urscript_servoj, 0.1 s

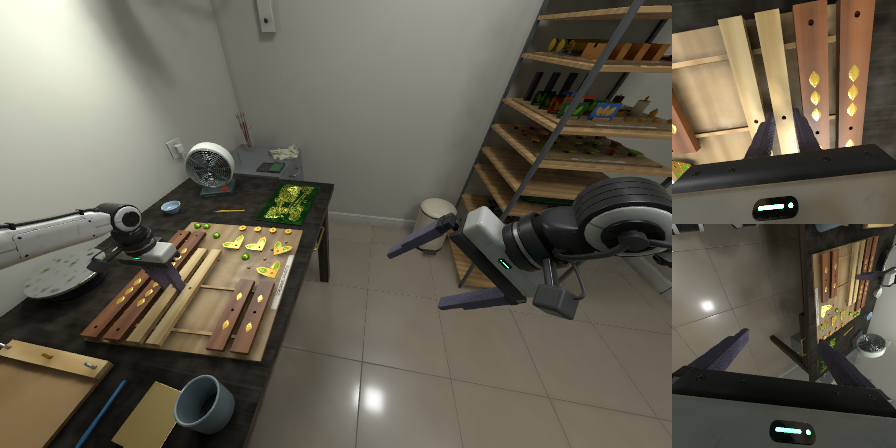R joints 99 61 -96 127 -87 54 -91, 426 -111 247, 26 50 -83, 33 76 56, 128. L joints 76 67 -100 68 93 -67 3, 464 532 32, 0 0 -100, -3 100 0, 33. Torso joints 369. Base. Camera 154 11 596, 75 10 -65, 14 -99 0
servoj([1.7229, 1.0723, -1.6802, 2.2092, -1.5203, 0.9490, -1.5849]) # right
rq_move(0) # right
servoj([1.3281, 1.1621, -1.7400, 1.1888, 1.6243, -1.1715, 0.0503]) # left
rq_move(190) # left
set_torso([0.369])
set_base([0.000, 0.000, 0.0000])

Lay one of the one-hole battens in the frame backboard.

servoj([1.7230, 1.0731, -1.6802, 2.2101, -1.5206, 0.9489, -1.5848]) # right
servoj([1.3563, 1.1865, -1.7269, 1.2211, 1.6130, -1.2099, 0.0594]) # left
rq_move(254) # left
